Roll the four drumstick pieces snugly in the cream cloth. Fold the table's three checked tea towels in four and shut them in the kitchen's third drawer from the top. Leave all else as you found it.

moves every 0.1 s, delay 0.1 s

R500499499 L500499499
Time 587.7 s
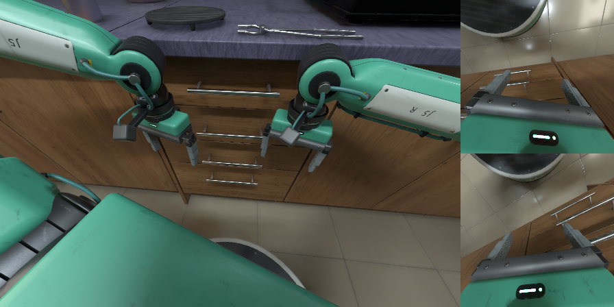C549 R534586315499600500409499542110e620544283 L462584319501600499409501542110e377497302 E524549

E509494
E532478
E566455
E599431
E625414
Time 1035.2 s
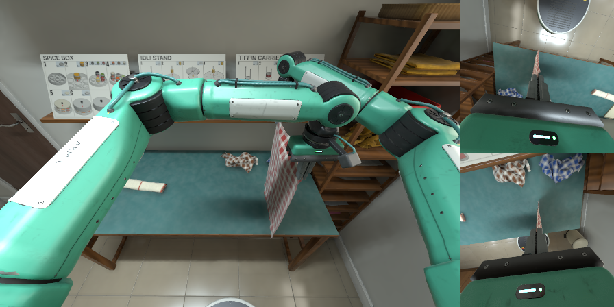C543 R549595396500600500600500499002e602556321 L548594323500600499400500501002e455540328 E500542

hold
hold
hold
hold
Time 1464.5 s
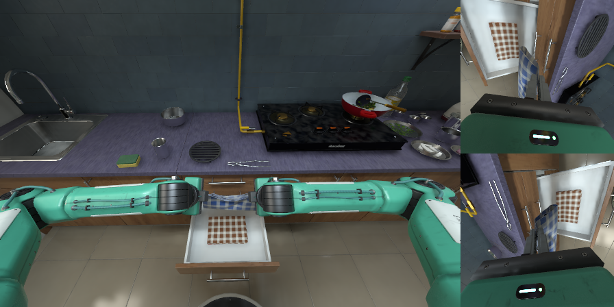C543 R521636336491582557501557418004e619595305 L475636337521581555507443582004e371597302 E500542

R500522499e500522499 L500523499e500522499
R500519499e500520500 L500520499e500521500
R500519499e500520500 L500519499e500520501
R500520499e500521500 L500520499e500521500
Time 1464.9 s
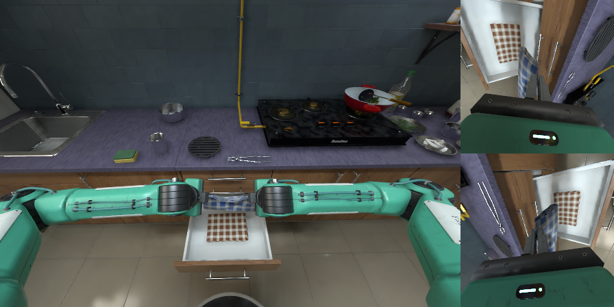C543 R521637336491582557501557418004e619595305 L475637337521581555507443582004e371597302 E500542

R500519499e500520500 L500519499e500520500
R500518499e500519500 L500518499e500520500
R500518499e500519500 L500517499e500519501
R500520499e500521500 L500520499e500521500
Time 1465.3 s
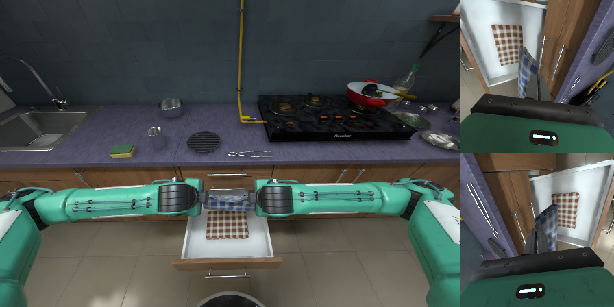C543 R521637336491582557501557418004e619596305 L475637337521581555507443582004e371598302 E500542

R501520499e500521500 L500520499e500521500
R501519499e500521500 L500519499e500521501
R500520499e500521500 L500520499e500522501
R500522499e500522500 L500522499e500523500
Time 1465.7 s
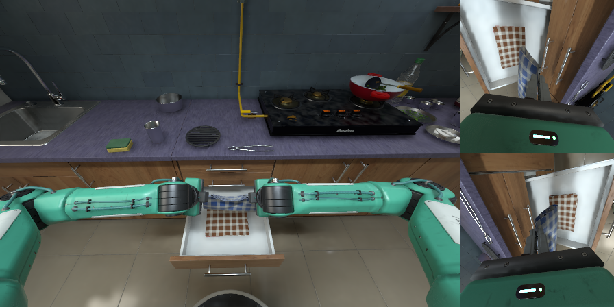C543 R522636336491582557501557418004e619596305 L475637337521581555507443582004e371598302 E500542

R500523499e500523500 L500523499e500523500
R500523499e500523500 L500523499e500523500
R500521499e500522500 L500521499e500522500
R500520499e500522500 L500520499e501522500
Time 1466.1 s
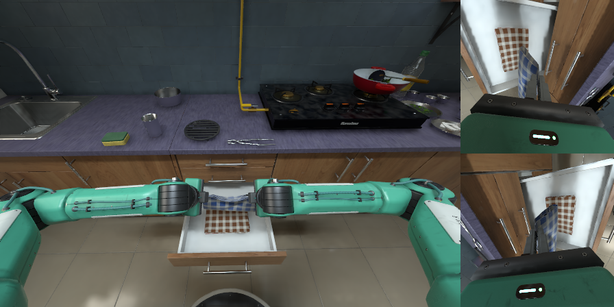C543 R522637336491582557501557418004e619596305 L475637337521581555507443582004e371598302 E500542

R500521499e500522500 L501521499e501522500
R500520499e500521500 L501520499e501521500
R500519499e500520500 L500519500e500520500
R500519499e500520500 L500519500e500520500
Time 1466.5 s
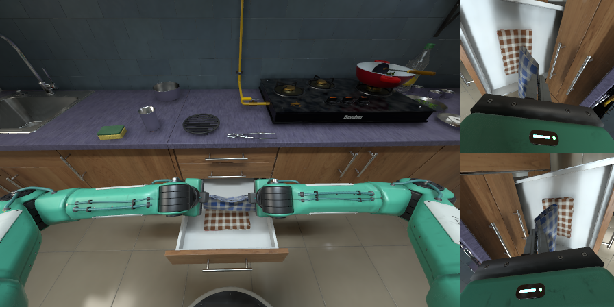C543 R522637336491582557501557418004e619596305 L475637337521581555507443582004e371598302 E500542

R500520499e500520500 L500519499e500520500
R500518500e500519500 L500518499e500520500
R500519499e500520500 L500519499e500520500
R500518499e500520500 L500519499e500520500
